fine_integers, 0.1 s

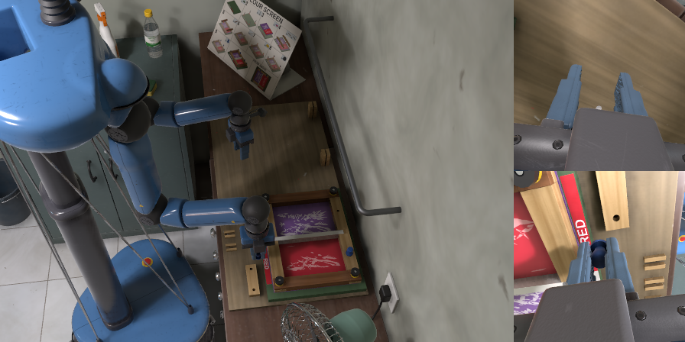R 314 -435 93, 2 -2 -100, -92 39 -2, 16. L 453 -77 125, -1 0 -100, 6 100 0, 38. Base. Camera -119 -1191 1547, 31 55 -77, 87 -50 0
31416,-43457,9312,-17398,26127,-407,1642,45349,-7722,12458,-868,-31351,-2,3783,0,0,0

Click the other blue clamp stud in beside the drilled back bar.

36522,-43141,9782,-17391,26105,-338,42,45434,-7761,12415,-868,-31341,-4,3783,-3,-12,-2
